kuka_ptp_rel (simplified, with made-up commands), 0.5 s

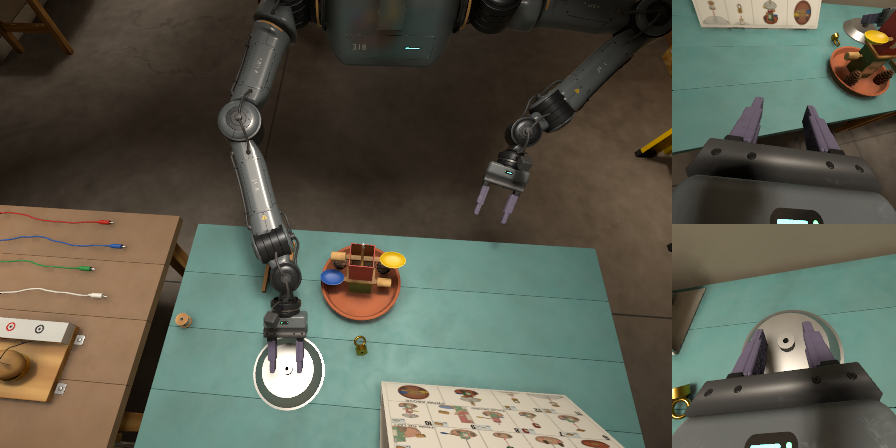R joints 72 20 -99 46 -10 -21 -80, 834 -201 52, 86 5 -51, 6 -100 0, 51. L joints 72 88 -103 137 -6 -33 -96, 454 275 137, 77 -28 -57, -34 -94 0, 56. Torso joints 377. Base. Camera 966 -51 995, -47 -6 -88, -7 100 -3

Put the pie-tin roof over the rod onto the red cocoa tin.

R: PTP_REL {A1 -1.00, A2 -2.91, A3 0.01, A4 -5.71, A5 0.56, A6 2.63, A7 -0.22}
L: PTP_REL {A1 0.01, A2 0.05, A3 0.01, A4 0.00, A5 -0.04, A6 0.04, A7 0.00}
